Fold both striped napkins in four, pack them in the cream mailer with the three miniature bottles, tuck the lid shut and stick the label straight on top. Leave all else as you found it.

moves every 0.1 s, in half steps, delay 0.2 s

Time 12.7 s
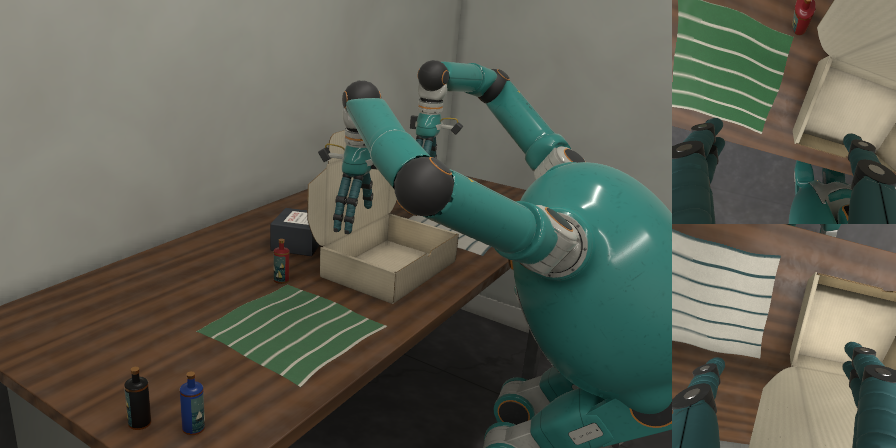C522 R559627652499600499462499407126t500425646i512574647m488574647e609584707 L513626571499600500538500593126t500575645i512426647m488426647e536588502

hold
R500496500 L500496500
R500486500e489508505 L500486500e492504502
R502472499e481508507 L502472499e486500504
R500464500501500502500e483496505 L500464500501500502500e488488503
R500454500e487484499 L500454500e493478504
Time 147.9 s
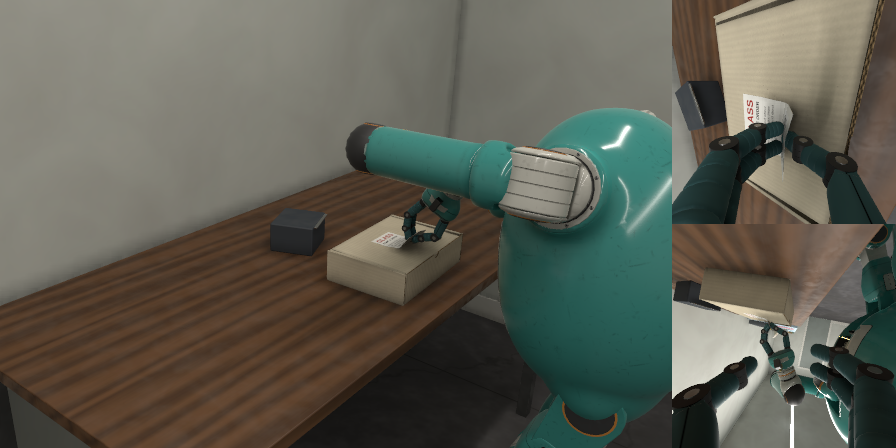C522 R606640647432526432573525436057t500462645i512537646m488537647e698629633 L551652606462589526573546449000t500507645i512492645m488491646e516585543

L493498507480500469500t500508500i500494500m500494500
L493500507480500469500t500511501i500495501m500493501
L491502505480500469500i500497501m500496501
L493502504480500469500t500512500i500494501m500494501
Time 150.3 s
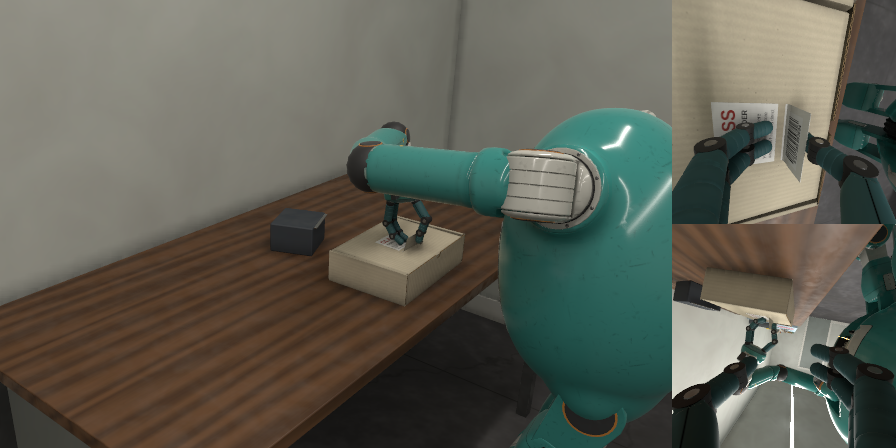C522 R606641647432526432573525436057t500462645i512537646m488537647e698629633 L548654608522596485579474445026t500523645i512480646m488479646e518593544

L497508500i500495502m500495502
L499510499
L500514500i500494502m500494502
L500500500
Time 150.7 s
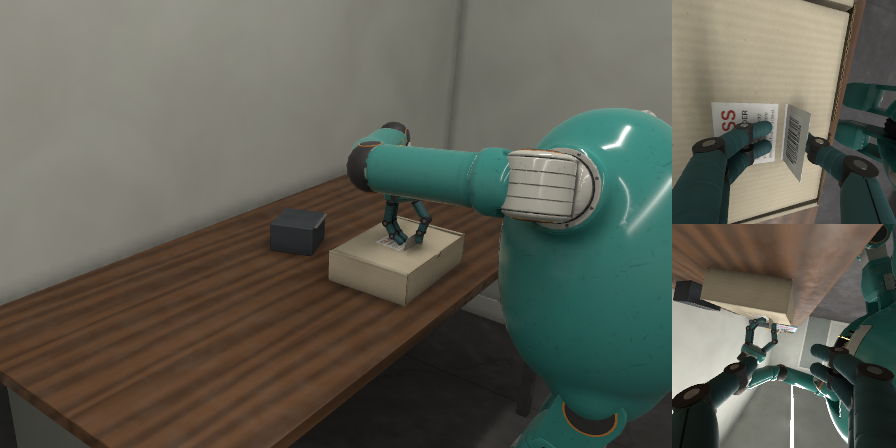C522 R606640647432526432573525436057t500462645i512537646m488537647e698629633 L548654608522597485579474445026t500523645i512479646m488479646e518593544

L500500500
Li500494502m500494502
hold
hold
hold
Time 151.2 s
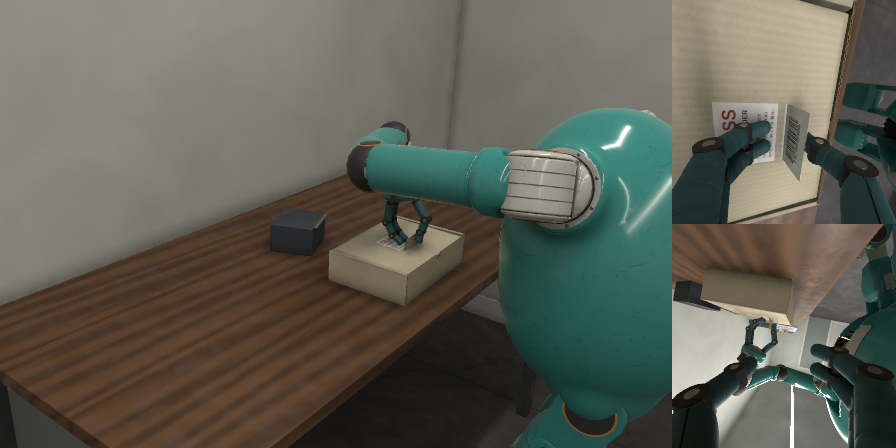C522 R606640647432526432573525436057t500462645i512537646m488537647e698629633 L548654608522596485579474445028t500523645i512477647m488477647e518593544

Lt500506500i500489501m500489501
L501506499i500488501m500488501
L503506497500500503500i500488501m500488501
L502510496
L500510497501500501500i500491501m500491501
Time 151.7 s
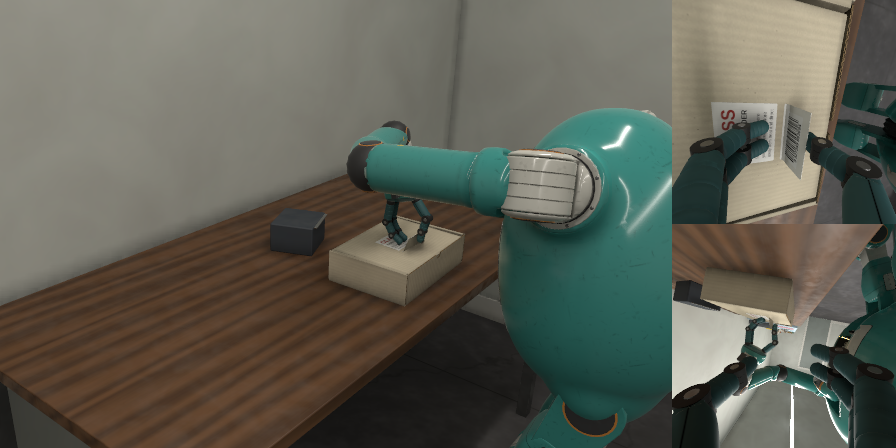C522 R606640647432526432573525436057t500462645i512537646m488537647e698629633 L549654608521597485579474445037t500528645i512474647m488474647e518593544

L502512496501500501500t500504500i500487501m500487500
L503512494t500506500i500485500m500485500
L502512496499498501500i500485501m500485500
L502510496500498503500m500487501
